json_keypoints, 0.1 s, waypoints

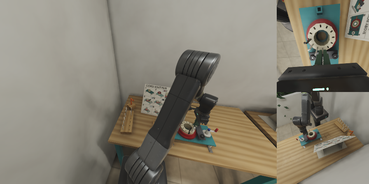R 388 -367 971, 0 1 -100, 99 -10 0, 4. Base. Camera -81 7 1562, 82 8 -57, 10 -100 0
{"arm": {"points": [388.2, -368.2, 1091.0, 376.3, -366.3, 971.1, 399.8, -368.7, 971.0]}, "base": [0.0, 0.0, 0.000]}

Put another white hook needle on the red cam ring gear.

{"arm": {"points": [387.6, -368.1, 1091.4, 373.5, -365.8, 971.3, 402.9, -368.9, 971.4]}, "base": [0.0, 0.7, 0.000]}
